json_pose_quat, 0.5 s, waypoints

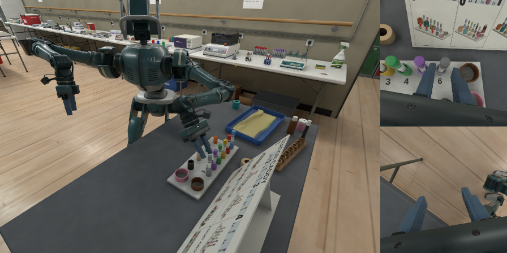R 428 -243 913, 18 0 -98, -92 -35 -17, 60. L 581 382 850, 41 50 -76, 76 -65 -1, 27. Base. Camera 1140 371 1333, -83 -8 -55, -10 99 1
{"right": {"position": [0.428, -0.243, 0.913], "rotation": [0.052, -0.818, 0.568, -0.072], "gripper": 0.060}, "left": {"position": [0.581, 0.382, 0.850], "rotation": [0.149, -0.854, -0.390, -0.309], "gripper": 0.027}, "base": [0.000, 0.000, 0.000]}

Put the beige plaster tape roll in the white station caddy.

{"right": {"position": [0.428, -0.243, 0.914], "rotation": [0.051, -0.816, 0.572, -0.073]}, "left": {"position": [0.579, 0.388, 0.880], "rotation": [0.149, -0.855, -0.390, -0.309], "gripper": 0.030}}
